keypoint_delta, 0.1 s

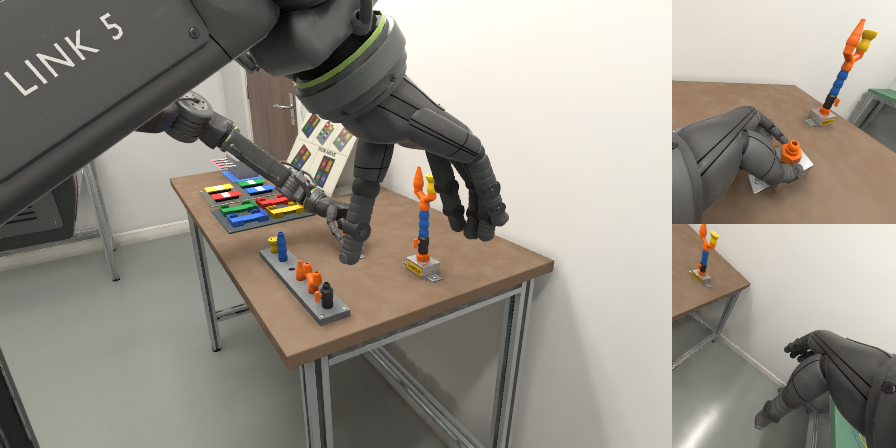R 49 127 292, 0 100 0, 89 0 45, 81, tips 13 -10 103, 18 89 104, 3 89 105, -11 90 102, -24 88 86. L 13 398 934, 23 58 -78, -96 2 -27, 21, tips 14 -15 104, 12 -60 106, 6 -37 54, -8 -36 48, -18 -35 43. Base. Camera 439, -2 37 93, 100 4 0

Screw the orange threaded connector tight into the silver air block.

R500500500500500500500500500 L500500500482500494518499505t498513500i500485500m500500504r500500504l501502505 B500500500
